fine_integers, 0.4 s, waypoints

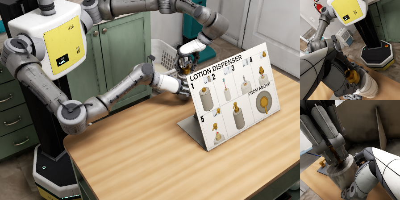R 651 178 70, 14 84 -53, 99 -16 0, 68, tips 12 9 134, 25 93 135, 7 94 136, -11 91 132. L 654 182 151, 0 0 -100, 78 62 0, 34, tips 14 -25 134, 25 -76 136, 6 -75 135, -11 -46 60. Base. Camera 1150 -859 906, -43 65 -63, 84 54 -2
65126,17781,6956,-17596,-14909,-9740,6809,1187,949,13377,2543,9319,13521,662,9437,13550,-1092,9089,13156,65435,18174,15094,13648,28266,-26,3443,1438,-2491,13376,2530,-7595,13580,609,-7512,13534,-1065,-4615,6010,0,0,0

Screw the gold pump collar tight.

65090,17746,6972,-17582,-14908,-9761,5315,1087,4448,12778,2328,7414,13352,672,8349,13438,-1081,8610,13092,65387,18139,15076,12406,28847,-44,4333,1323,-2100,13376,2536,-8080,13580,622,-7986,13532,-1058,-4326,7007,-2,-1,1
